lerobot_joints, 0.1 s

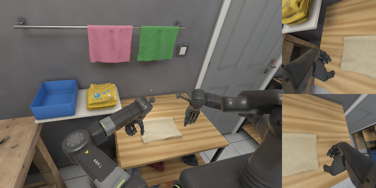R joints 88 40 -82 104 70 -97 103, 486 -164 81, -27 25 -93, 71 -61 -36, 34, tips 15 22 124, 21 71 125, 4 72 125, -12 72 122, -27 74 109. L joints 84 38 -76 106 67 -102 104, 472 142 82, -28 -25 -93, -71 -60 37, 34, tips 15 -22 124, 21 -71 125, 4 -71 125, -13 -72 121, -28 -74 110. Torso joints 235. Base. Camera -47 301 731, 78 -24 -58, -25 -97 6
{"right_j1.pos": 88.2, "right_j2.pos": 40.3, "right_j3.pos": -82.2, "right_j4.pos": 104.2, "right_j5.pos": 69.7, "right_j6.pos": -97.3, "right_j7.pos": 102.6, "right_grip.pos": 36, "right_thumb_x.pos": 14.8, "right_thumb_y.pos": 22.3, "right_thumb_z.pos": 124.1, "right_index_x.pos": 20.8, "right_index_y.pos": 71.5, "right_index_z.pos": 124.9, "right_middle_x.pos": 3.8, "right_middle_y.pos": 71.6, "right_middle_z.pos": 125.4, "right_ring_x.pos": -12.3, "right_ring_y.pos": 72.2, "right_ring_z.pos": 121.5, "right_little_x.pos": -27.3, "right_little_y.pos": 74.1, "right_little_z.pos": 109.2, "left_j1.pos": 83.6, "left_j2.pos": 37.6, "left_j3.pos": -76.4, "left_j4.pos": 106.2, "left_j5.pos": 67.4, "left_j6.pos": -102.1, "left_j7.pos": 104.4, "left_grip.pos": 35, "left_thumb_x.pos": 15.2, "left_thumb_y.pos": -22.3, "left_thumb_z.pos": 124.3, "left_index_x.pos": 21.1, "left_index_y.pos": -71.0, "left_index_z.pos": 125.3, "left_middle_x.pos": 3.9, "left_middle_y.pos": -71.3, "left_middle_z.pos": 125.0, "left_ring_x.pos": -12.8, "left_ring_y.pos": -71.7, "left_ring_z.pos": 121.2, "left_little_x.pos": -27.7, "left_little_y.pos": -73.8, "left_little_z.pos": 109.6, "t1.pos": 234.8, "forward.pos": 0.0, "left.pos": 0.0, "turn_left.pos": 0.0}

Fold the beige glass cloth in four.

{"right_j1.pos": 90.4, "right_j2.pos": 40.7, "right_j3.pos": -84.3, "right_j4.pos": 104.4, "right_j5.pos": 68.3, "right_j6.pos": -94.5, "right_j7.pos": 93.5, "right_grip.pos": 36, "right_thumb_x.pos": 14.8, "right_thumb_y.pos": 22.4, "right_thumb_z.pos": 124.1, "right_index_x.pos": 20.4, "right_index_y.pos": 72.3, "right_index_z.pos": 125.2, "right_middle_x.pos": 3.8, "right_middle_y.pos": 71.7, "right_middle_z.pos": 125.4, "right_ring_x.pos": -12.3, "right_ring_y.pos": 72.2, "right_ring_z.pos": 121.5, "right_little_x.pos": -27.7, "right_little_y.pos": 74.0, "right_little_z.pos": 108.7, "left_j1.pos": 84.7, "left_j2.pos": 38.1, "left_j3.pos": -77.5, "left_j4.pos": 108.1, "left_j5.pos": 65.2, "left_j6.pos": -100.7, "left_j7.pos": 96.7, "left_grip.pos": 35, "left_thumb_x.pos": 15.1, "left_thumb_y.pos": -21.5, "left_thumb_z.pos": 124.7, "left_index_x.pos": 21.1, "left_index_y.pos": -71.8, "left_index_z.pos": 125.9, "left_middle_x.pos": 3.8, "left_middle_y.pos": -71.8, "left_middle_z.pos": 125.8, "left_ring_x.pos": -12.8, "left_ring_y.pos": -71.7, "left_ring_z.pos": 121.2, "left_little_x.pos": -27.7, "left_little_y.pos": -74.0, "left_little_z.pos": 109.5, "t1.pos": 234.9, "forward.pos": 0.0, "left.pos": -0.1, "turn_left.pos": 0.0}
